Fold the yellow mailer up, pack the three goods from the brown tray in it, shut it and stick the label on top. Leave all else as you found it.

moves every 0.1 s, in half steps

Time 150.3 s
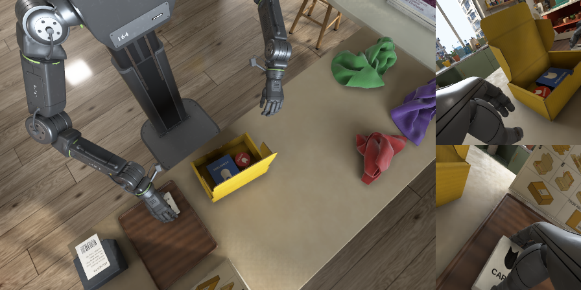C568 R442732288511599508552501415081t513491604i518588605m503586606r490586602l476584588e361669340 L530704368473593475484521596024t512479604i517443605m503442605r490442602l477440592e527654473

R498470499
R499438502
R505404509
R508394524498500499500
R523408553496500498500e486490497
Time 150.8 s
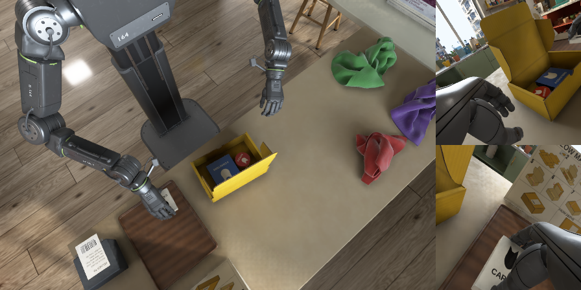C568 R443718290512599507552500414081t513492604i518588605m503586606r489586602l476584588e358666338 L530704368473593475484521596024t512479604i517443605m503442605r490442602l477440592e527654473

R537430580493502496500e497510514
R553456606492504494500
R565472617490504493500
R581482617492504494500
R595486611492502494500t499521503
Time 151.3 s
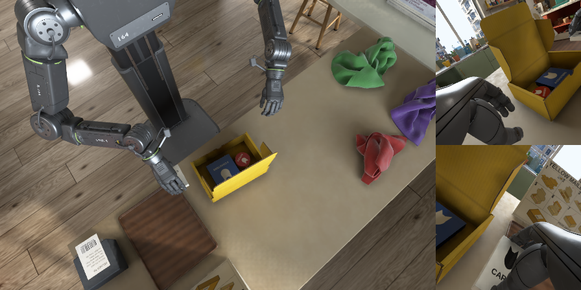C568 R453711308515599501550493414081t513492604i518588605m503586606r489586602l476584588e361672345 L530704368473593475484521596024t512479604i517443605m503442605r490442602l477440592e527654473

R607492599494502495500
R618494587495502497500e613544542
R621498570496502498500e619534534
R623498553496500498500e622520524
R616498521497500496500e617508511
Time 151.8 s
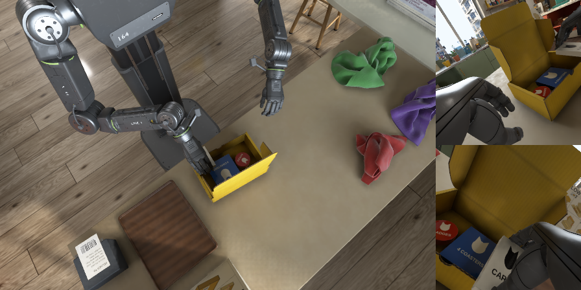C568 R479710325516599497548489413081t513492604i518588605m503586606r489586602l476584588e383681353 L530704368473593475484521596024t512479604i517443605m503442605r490442602l477440592e527654473

R609500491499500497500e608496497
R586518471504500502500e588488488
R560538465509500504500
R533566469514500507500
R515584478516500508500
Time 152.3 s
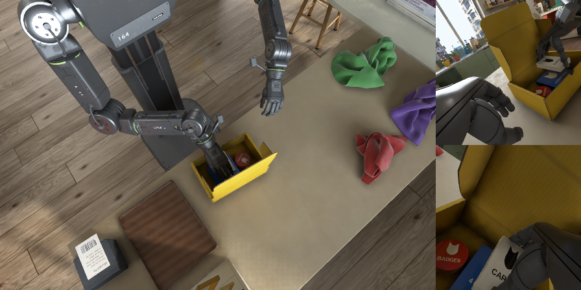C568 R494717321514599502549495413081t513492604i518588605m503586606r489586602l476584588e400680352 L530704368473593475484521596024t512479604i517443605m503442605r490442602l477440592e527654473

R504582487515500505500
R499566493t500515503i499491502m500495500r500497501
R495540496t500505501i500497501m500498500r500499500
Rt500499500i500501500m500501500r500501500l500501500
R496506500i500502499m500502500r500502500l500502499
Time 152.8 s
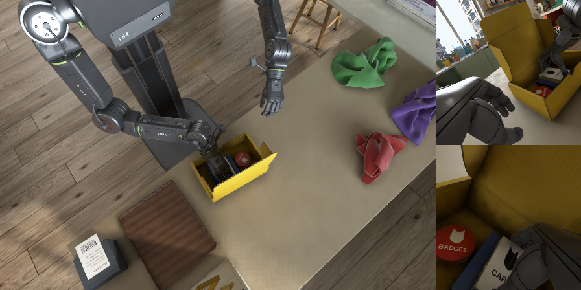C568 R495727320512599507549501413081t513489603i517588605m503586606r489586603l476584588e403679353 L530704368473593475484521596024t512479604i517443605m503442605r490442602l477440592e527654473

Rt500499500i500503499m500503500r500503500l500503498
Ri500503499m500503499r500503499l500502499
R497500501t500497498i500505497m500505498r500504498l500505497
Rt500497498m500503498r500504498
Rt500498499i500501499m500502499l500503498
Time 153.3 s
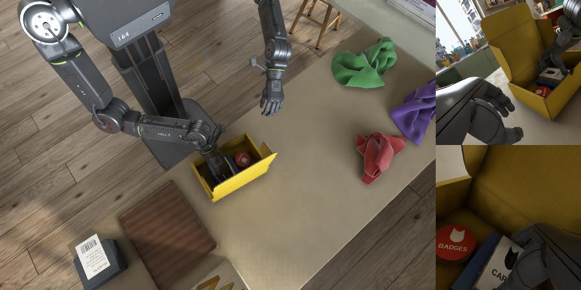C568 R495728320512599507549500413081t513486601i517591603m503592604r489592601l477589585e403679353 L530704368473593475484521596024t512479604i517443605m503442605r490442602l477440592e527654473

hold
Rt500501501m500501500l500501499
Rt500501500i501503498
Ri501504498
Ri500503498
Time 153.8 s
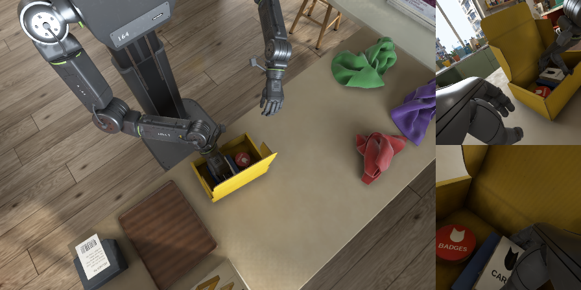C568 R495728320512599507549500413081t513487602i518589604m503593604r489593600l477591584e403679353 L530704368473593475484521596024t512479604i517443605m503442605r490442602l477440592e527654473

hold
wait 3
R497494501
R497472501498500499500
R497444501495500497500t500502501i500497501m500497501r500498501l500498502
R496414503491500496500t500507503i500492501m500491501r500493502l500494504e491498487
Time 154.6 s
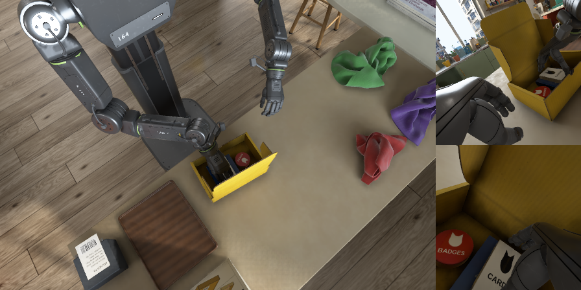C568 R495723320513599506549499413081t513487602i517586605m503591604r489592601l477590584e403679353 L530704368473593475484521596024t512479604i517443605m503442605r490442602l477440592e527654473

R496394503487500494500t500511503i500488501m500488501r500489502l500491505e490496484
R491378505483500485500t500510502m500489501r500489501l500491505e478498485
R486370506477498478500t500507500i501495498m500488500r500488500
R480368508475496470500t500506500i501494499m500488500r500489500
R477368506473494464500t500510500i500490500m500488500r500489500l500494502 L492498498
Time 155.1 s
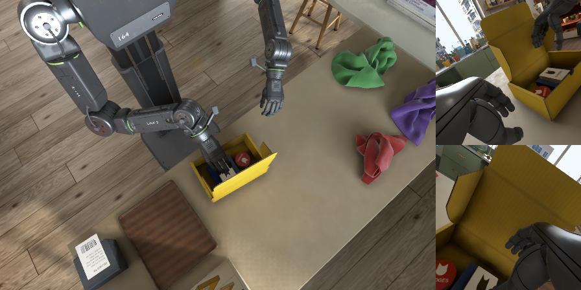C568 R493698320525596493548481415058t513501604i518572605m503571605r489573602l477580590e398679350 L530704368473593475484521596024t512479604i517443605m503442605r490442602l477440592e527654473

R478368505472494462500t500513500i500493500m500495500r500489500l500489502 L468498484499492502500
R481366502470494461500t500512500i500495500m500495500r500495500l500490501e464498487 L438496467496484503500
R489366490470496465500t500501500m500498500r500496500l500493500e482492478 L405494449494474504500
R500366478472498471500t500506499i500494499m500495499l500496500e502486468 L384492437493468505500
R511376463475500479500t500503500i500498500m500498500e523480462 L372490429490464506500
